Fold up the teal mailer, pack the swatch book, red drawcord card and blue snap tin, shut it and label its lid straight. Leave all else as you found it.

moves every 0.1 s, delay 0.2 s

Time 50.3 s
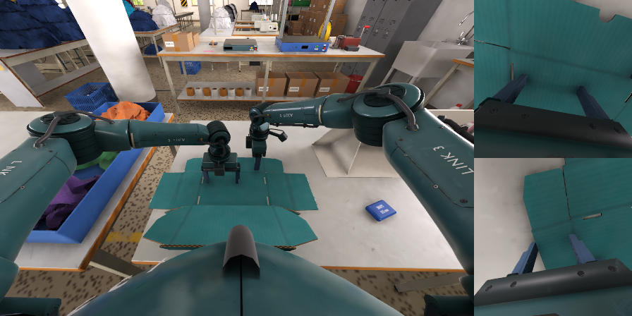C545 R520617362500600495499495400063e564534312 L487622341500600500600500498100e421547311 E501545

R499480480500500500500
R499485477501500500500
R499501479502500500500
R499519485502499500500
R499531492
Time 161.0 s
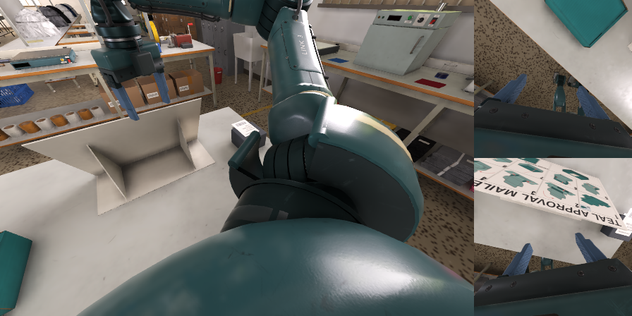C545 R448547340500600500548500588085e522503353 L380548212500600500548500588100e406513145 E438545

hold
R515500517497492500500
R529501535495484500500
R537501544493481500500
R537501543493481499500
R536501542494480499500
R536503543494480499500e518515502
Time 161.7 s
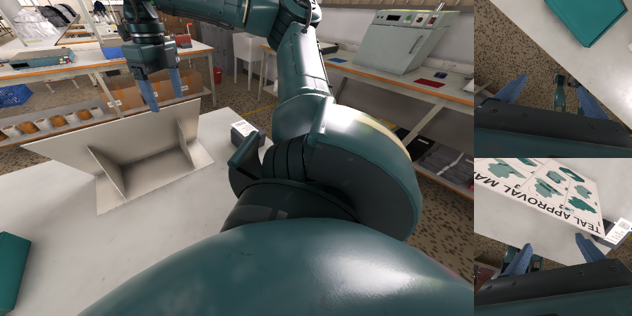C545 R457548351500600493531506595085e530510355 L380548212500600500547500588100e406513145 E438545

R536509542494481499500e515513501
R535515541494482499500e512513501
R533524538495483499500
R530531535495484499500
R528537532496485499500
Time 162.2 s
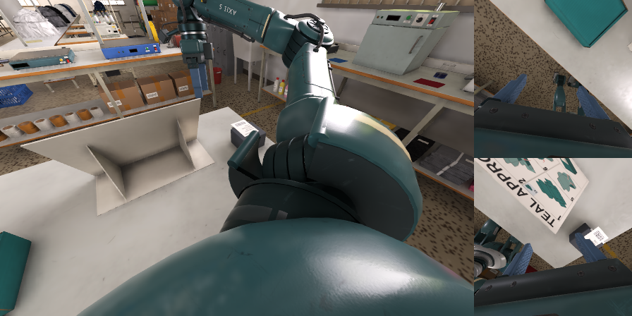C545 R476551374505598482497518598085e540519357 L380548212500600500547500588100e406513145 E438545

R527539531496486499500
R526540531496486499500
R526539531496486499500
R526539530496486500500
R527539530496486500500
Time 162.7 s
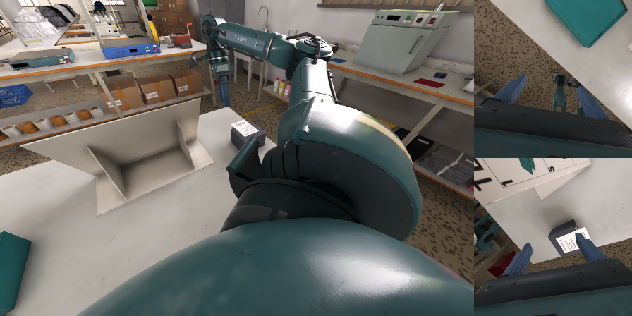C545 R490570391511596476471527592085e542527358 L380548212500600500547500588100e406513145 E438545

R527539531496486499500
R524536529496486499500
R515523518498491500500
R505509507
hold
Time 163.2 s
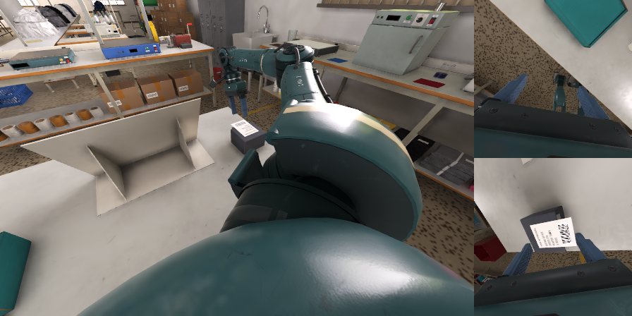C545 R504590407519594471450534580085e534530360 L380548212500600500547500588100e406513145 E438545

hold
hold
hold
R500508498
R500517495
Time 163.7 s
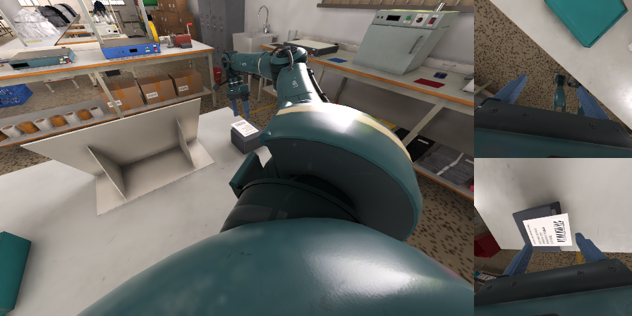C545 R505592408519594472448534578085e533531360 L380548212500600500547500588100e406513145 E438545

R502521494
R502519494
R504516493
R504513493
R504506495
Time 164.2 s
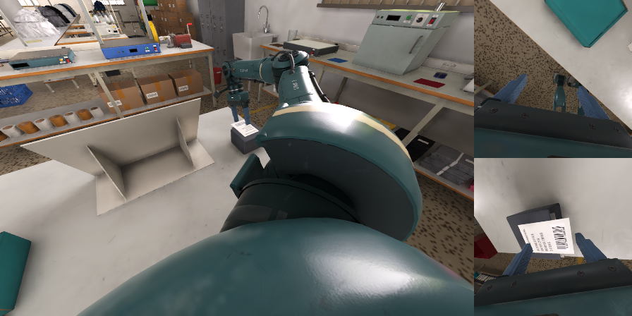C545 R506600406519594472448534578085e535533360 L380548212500600500547500588100e406513145 E438545

R502499497
R501494497
R501493497
R502493496
R503493497
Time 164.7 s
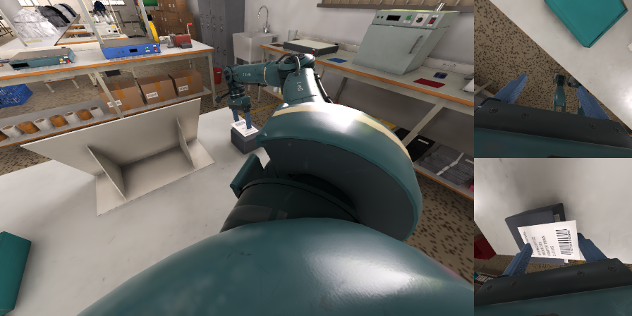C545 R507602404519594472448534578086e539534359 L380548212500600500547500588100e406513145 E438545

R502492497
R502493497
R502495498
R501498499
hold
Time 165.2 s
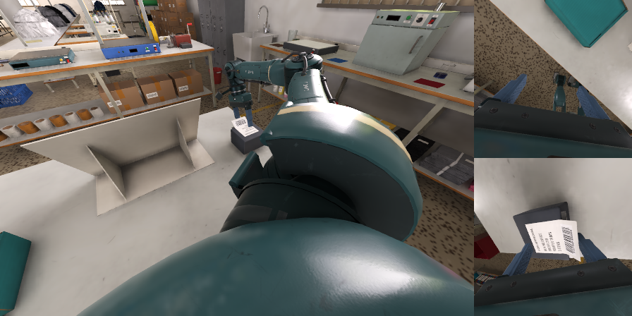C545 R508598402519594472448534578085e543534358 L380548212500600500547500588100e406513145 E438545

hold
R498500502501500500460
R497500504501500501460
R497500505502500502460
R497500505502500502460
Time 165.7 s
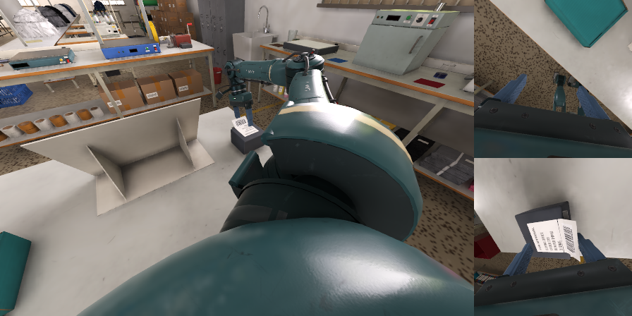C545 R508598402519594473448533578075e542534358 L380548212500600500547500588100e406513145 E438545

R497500504502500501460
R497500504502500501460
R497500505502500501460
R497500505502500501466
R497501504502500501500
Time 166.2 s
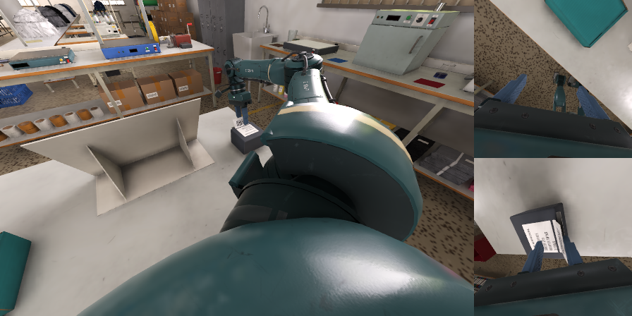C545 R507598405517595475447530579034e542534359 L380548212500600500547500588100e406513145 E438545

R497501504502500502500
R497500505502500502500
R498500504502500501500
R498500504
R499500501
